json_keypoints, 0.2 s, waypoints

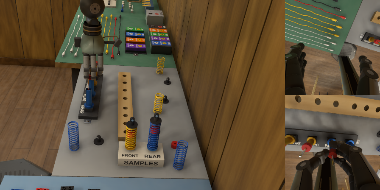R 425 -109 933, -2 -7 -100, -4 -100 7, 15, tips 0 -17 145, 23 1 144, 0 16 146, -23 5 146. L 445 276 1079, 0 0 -100, 0 -100 0, 126, tips 0 76 145, 23 -74 147, 0 -74 147, -23 -74 147. Base. Camera 312 -1001 1451, 27 79 -55, 96 -27 8
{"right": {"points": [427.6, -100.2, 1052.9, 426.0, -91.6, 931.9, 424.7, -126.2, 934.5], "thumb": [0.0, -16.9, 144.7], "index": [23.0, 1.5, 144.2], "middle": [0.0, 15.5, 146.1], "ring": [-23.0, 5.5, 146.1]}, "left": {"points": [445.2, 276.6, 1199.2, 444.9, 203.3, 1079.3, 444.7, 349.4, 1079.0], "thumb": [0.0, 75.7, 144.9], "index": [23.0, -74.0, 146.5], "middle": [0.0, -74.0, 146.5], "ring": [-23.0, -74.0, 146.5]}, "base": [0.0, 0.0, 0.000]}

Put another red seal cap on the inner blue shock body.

{"right": {"points": [431.3, -105.7, 1051.2, 430.1, -103.6, 930.8, 421.2, -122.1, 932.3], "thumb": [0.0, -7.1, 140.9], "index": [23.0, 1.1, 144.0], "middle": [0.0, 4.3, 142.3], "ring": [-23.0, 2.2, 144.7]}, "left": {"points": [445.7, 276.3, 1199.1, 445.4, 203.1, 1079.2, 445.3, 349.2, 1079.0]}, "base": [0.1, 0.0, 0.000]}
